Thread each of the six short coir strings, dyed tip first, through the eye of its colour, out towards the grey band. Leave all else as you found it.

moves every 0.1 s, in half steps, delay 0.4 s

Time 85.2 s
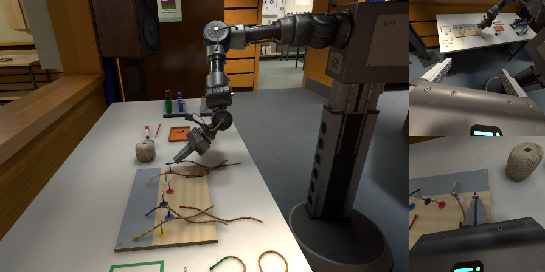C525 R470614443425563480475500597003e510517499 L675511378419553525534507594110e773493407

hold
hold
hold
hold
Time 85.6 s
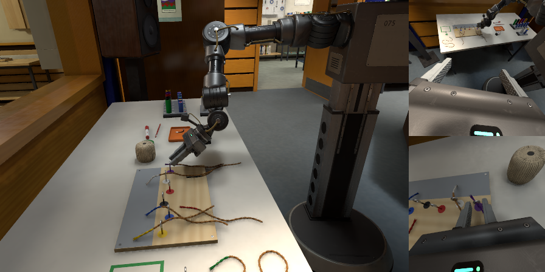C525 R467614443425563480475500597032e510518499 L675511378419553525534507594110e773493407

R484500495500498498520
R467500491
R457502489500498498500
R461506489500498498500
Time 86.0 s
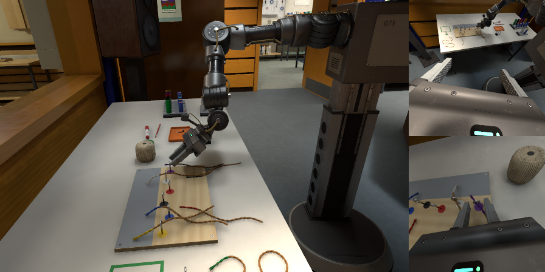C525 R467614443425563480475500597032e510518499 L675511378419553525534507594110e773493407

R475504492
hold
hold
R502500502500500500460
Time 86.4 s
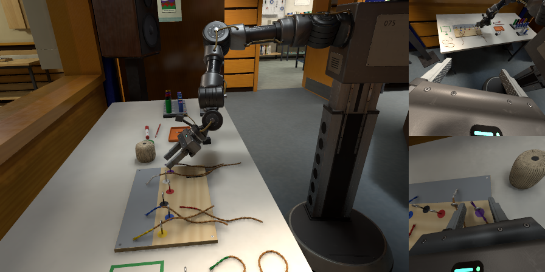C525 R461614441426564480474500596052e510518498 L675511378419553525534507594110e773493407

R500500502500500500460
R500500500500500500460
R500500500500500500460
R502500500500500500467
